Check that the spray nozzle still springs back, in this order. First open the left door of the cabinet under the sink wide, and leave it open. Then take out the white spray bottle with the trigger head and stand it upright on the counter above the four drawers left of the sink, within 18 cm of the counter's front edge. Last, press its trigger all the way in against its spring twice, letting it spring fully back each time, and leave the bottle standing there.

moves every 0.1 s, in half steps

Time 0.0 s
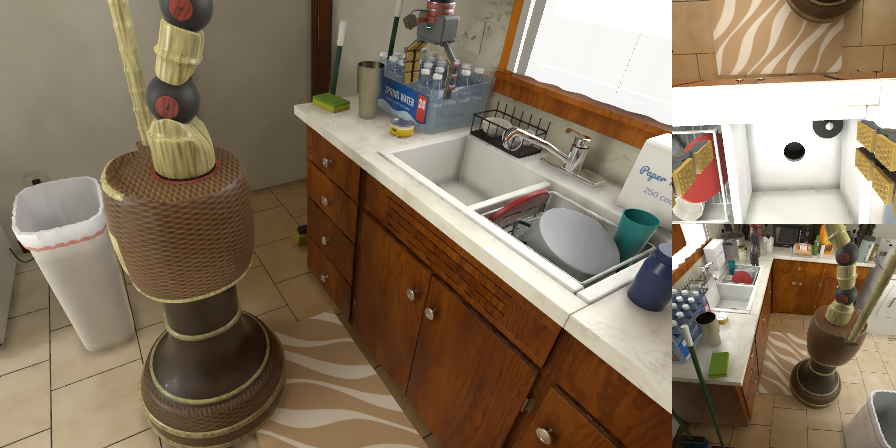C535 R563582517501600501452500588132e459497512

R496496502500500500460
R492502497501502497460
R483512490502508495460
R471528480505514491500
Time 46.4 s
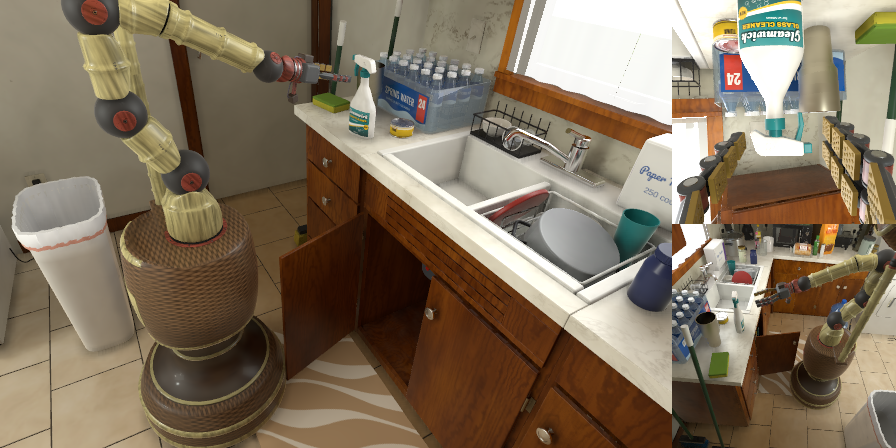C535 R506595590568525569429500570078e376539494

hold
hold
hold
hold
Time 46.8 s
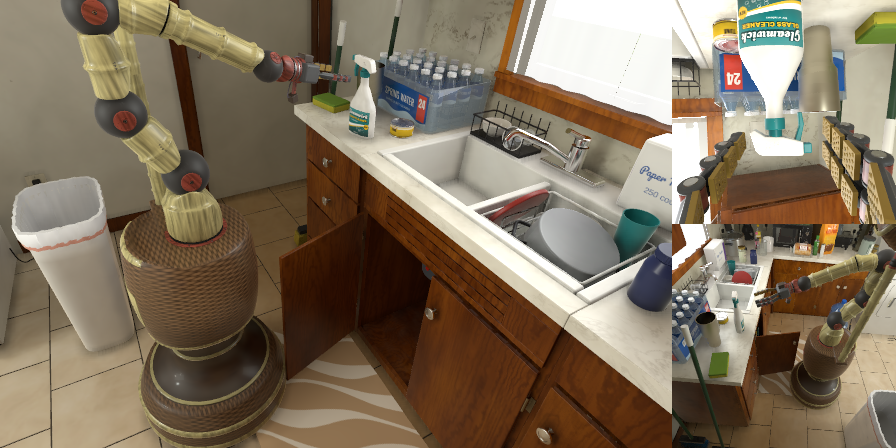C535 R506595590568525569429500570078e376539493

hold
hold
hold
hold
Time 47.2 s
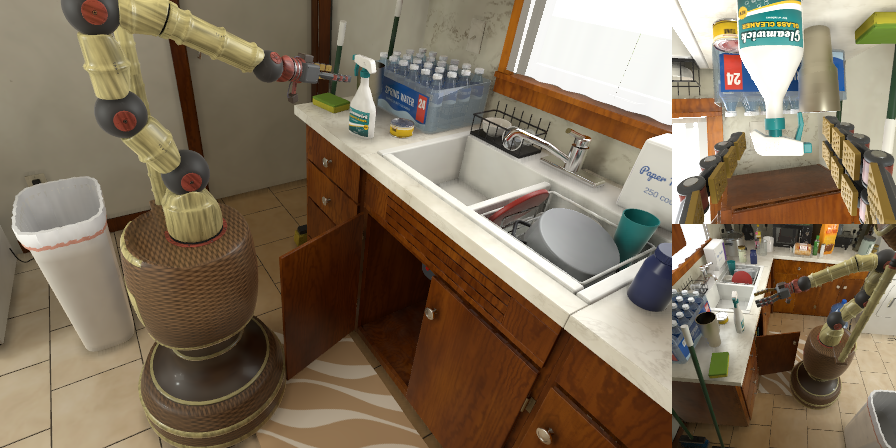C535 R506595590568525569429500570078e376539493

done
